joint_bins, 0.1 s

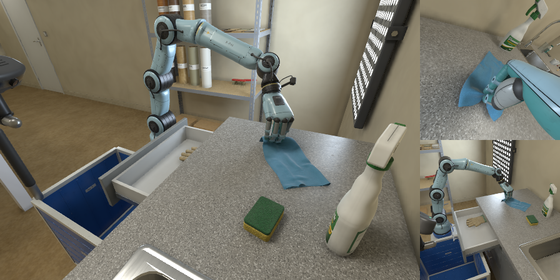R joints 91 7 11 93 -38 50 71, 152 -654 192, 0 0 -100, -79 -62 0, 0, tips 18 43 148, 24 59 149, 5 58 149, -15 57 145, -33 60 130. Camera -535 -755 594, 74 42 -52, 47 -88 -4

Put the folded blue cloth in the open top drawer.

128 128 127 127 129 129 127 0 128 130 127 128 126 127 128 127 128 128 128 128 128 128 128
